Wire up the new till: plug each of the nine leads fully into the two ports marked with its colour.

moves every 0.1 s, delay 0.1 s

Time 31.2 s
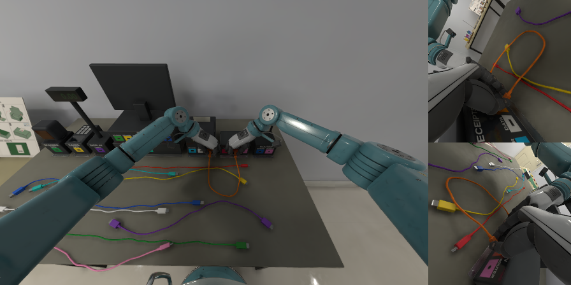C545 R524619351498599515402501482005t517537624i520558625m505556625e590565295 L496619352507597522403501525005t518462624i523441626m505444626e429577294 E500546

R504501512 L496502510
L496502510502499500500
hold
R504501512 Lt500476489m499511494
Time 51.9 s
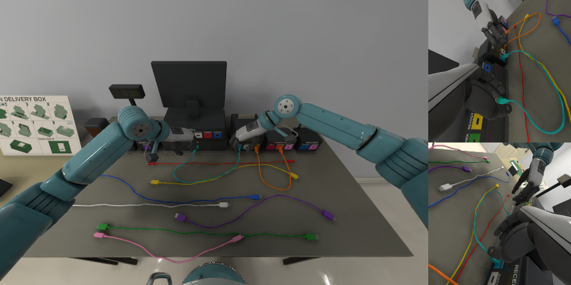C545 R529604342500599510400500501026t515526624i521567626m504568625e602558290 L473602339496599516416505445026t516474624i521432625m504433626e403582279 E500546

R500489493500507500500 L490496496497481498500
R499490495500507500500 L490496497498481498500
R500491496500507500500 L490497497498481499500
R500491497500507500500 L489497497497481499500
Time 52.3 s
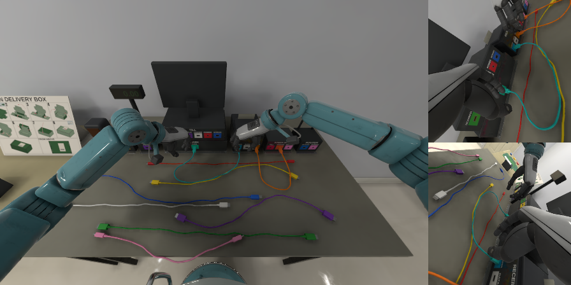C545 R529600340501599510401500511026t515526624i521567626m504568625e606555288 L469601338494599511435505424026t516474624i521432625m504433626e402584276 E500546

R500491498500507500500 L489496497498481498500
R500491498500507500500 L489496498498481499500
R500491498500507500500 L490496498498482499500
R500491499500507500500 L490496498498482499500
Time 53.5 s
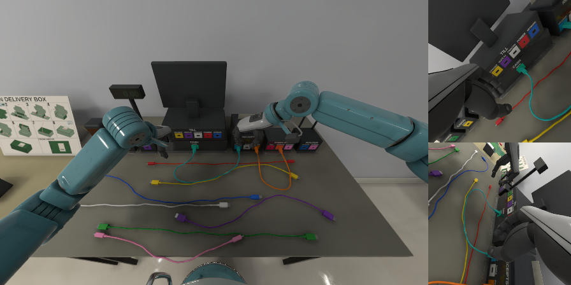C545 R529591338504599510406500535026t515526624i521567626m504568625e609550287 L459597335496600500493500400026t516474624i521432625m504433626e405586276 E500546

hold
L500500500 B499500500
B493506500
B482517500
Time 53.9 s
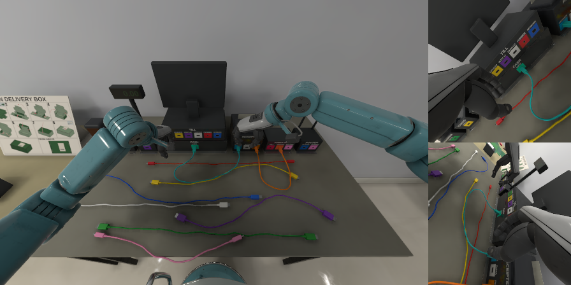C545 R529591338504599509406500534026t515526624i521567626m504568625e609550287 L458597335495600500493500400026t516474624i521432625m504433626e406586277 E500546

B472527500
B469531500
B472527500
B482517500
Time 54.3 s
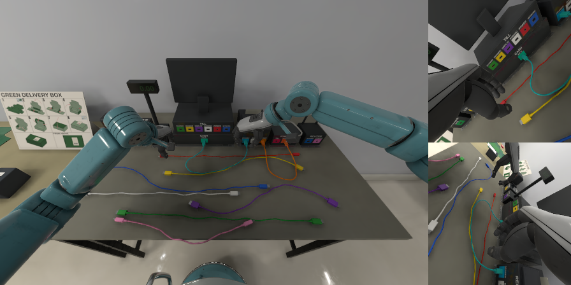C545 R529591338504599510406500534026t515526624i521567626m504567625e611551289 L459597335496600500493500400026t516474624i521432625m504433626e408586279 E500546

hold
hold
L502501502
hold
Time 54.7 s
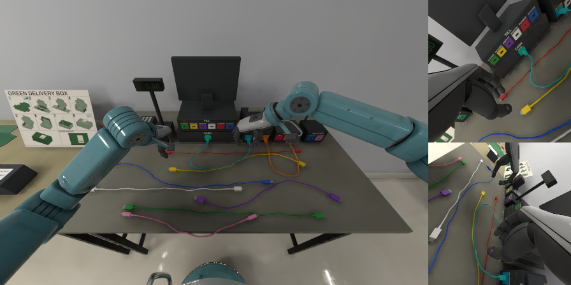C545 R529591338504599509406500534026t515526624i521567626m504567625e609550286 L458598335496600500493500400026t516474624i521432625m504433626e405586276 E500546

hold
hold
hold
L500515500
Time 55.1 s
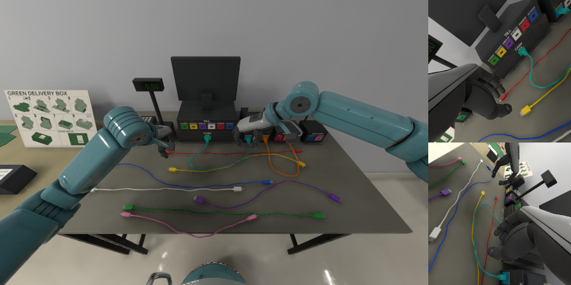C545 R529591338504599510406500534026t515526624i521567626m504567625e609550287 L459598335496600500493500400026t516474624i521432625m504433626e406586277 E500546

L499531500
L498544500
L498549500
L499544500
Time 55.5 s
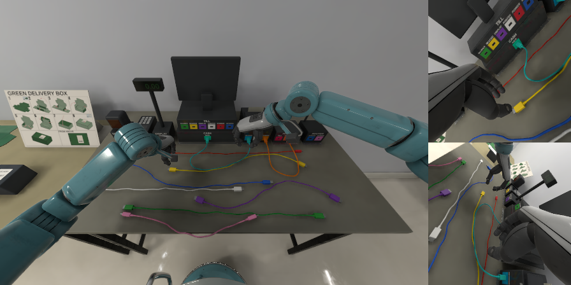C545 R529591338504599509406500534026t515526624i521567626m504567625e609550287 L458611335495600500493499400026t516474624i521432625m504433626e404590271 E500546

L500535500
L500524500
L500515500
L500508500
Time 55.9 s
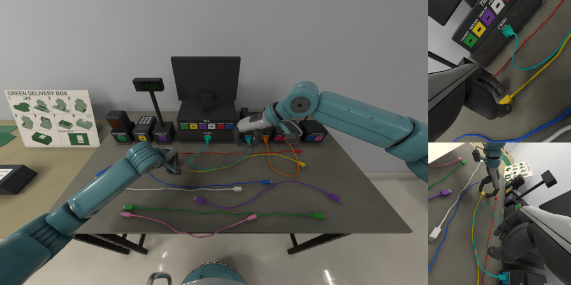C545 R529591338504599509406500534026t515526624i521567626m504567625e609550287 L458625335495600500493500400026t516474624i521432625m504433626e404594265 E500546

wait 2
Lt499500500
Lt499497500i500502500m500503500
R500499500 Lt500495500i500504500m500506500
L500501500
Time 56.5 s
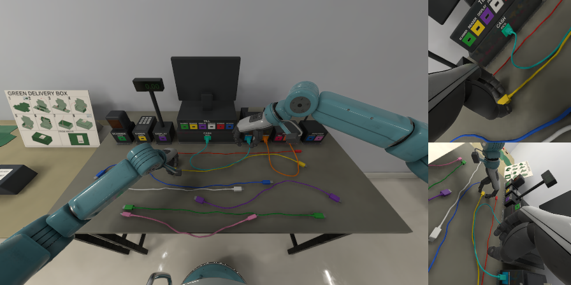C545 R529591338504599510406500534026t515526624i521567626m504567625e609550287 L458626335496600500493500400026t515474624i521433625m504433626e404595264 E500546

Lt500494500i500504500m500506500
Lt500494500i500504500m500506500
Li500504500m500506499
Li500505500
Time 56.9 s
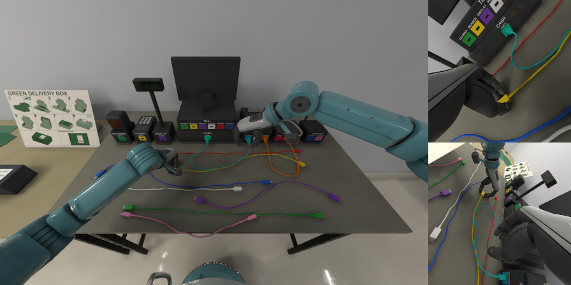C545 R529591338504599510406500534026t515526624i521567626m504567625e609550287 L458625335496600500493500400016t515470625i521438625m504441626e404595265 E500546

Lt500498499i500505500m500500499
Lt500496499i500501500m501501500
R501501501500502500500 L500499500t501488497i500504499m501504499
R502503501500504500500 L499495499t502480494i500508496m501507497
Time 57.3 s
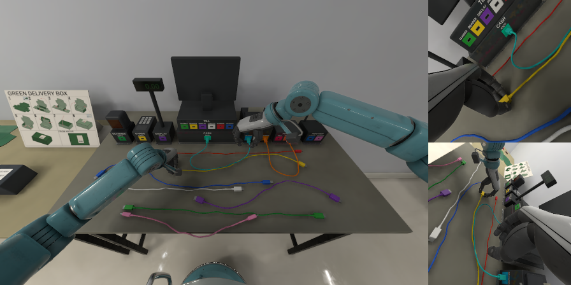C545 R529591338504599510406500534026t515526624i521567626m504567625e609550287 L458625335496600500493500400014t515470625i521441626m504442626e404595265 E500546

R503504501500508500500 L496488500t502476492i499513495m500509496
R505505500500512501500 L491483500500501500500
R507506500500515501500 L481484499500502500500
R508507501499517501500 L472489499500503500500i500513495
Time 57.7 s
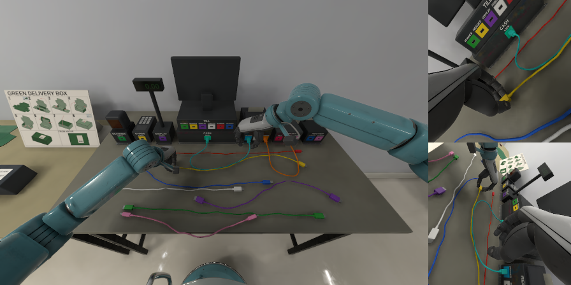C545 R531592338504599509411500545026t515526624i521567626m504567625e610551285 L456621335496600500492500400011t516467625i521441625m504442626e402593265 E500546

R508508502499518501500 L467494499500503500500e472484487
R508508501499519501500 L466497499500503499500
R509507501500519501500 L466498498500504500500
R509507501500518501500 L466499498500504500500
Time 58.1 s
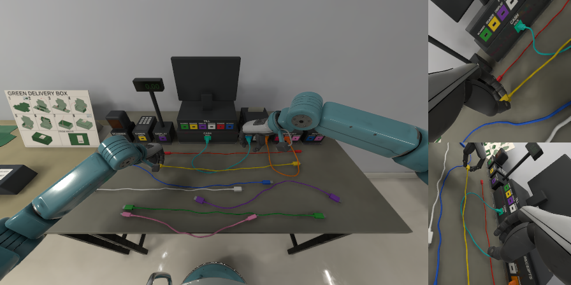C545 R534596339505600506425499567026t515526624i521567626m504567625e612552283 L443618334496600500488500401011t516467625i522441625m504442626e392587260 E500546

R508508502499518501500 L466498499500503500500
R508508502499519501500 L466499499500503500500
R508508501499519500500 L466499499500503500500
R509507501500518500500 L466499499500503500500
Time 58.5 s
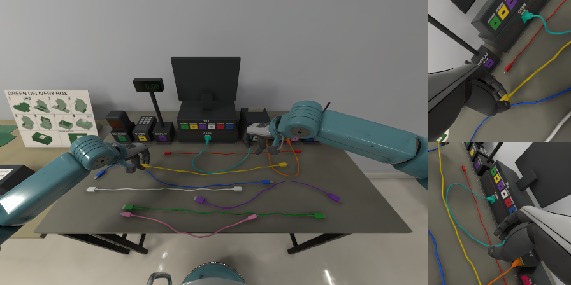C545 R538599339505600504446499584026t515526624i521567626m504567625e613555282 L429617334496600501482500402011t516467625i522441625m504442626e382580253 E500546

R509507501500518501500 L466499499500503500500
R509508501499518501500e498503501 L466499499500504500500
R508508501499518501500e497502503 L466498499500504500500
R508507502500518500500 L467498499500503500500
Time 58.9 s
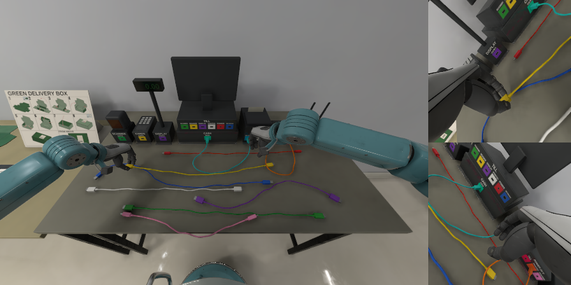C545 R542602339504600502471499596026t515526624i521567626m504567625e612557282 L414617333496600501477500403011t516467625i522441625m504442626e375572246 E500546

R507506501500515500500 L473499499500502500500
R505504501499511500500 L480499499500502500500
R503503500499506500500 L489500499
R501501500500502500500
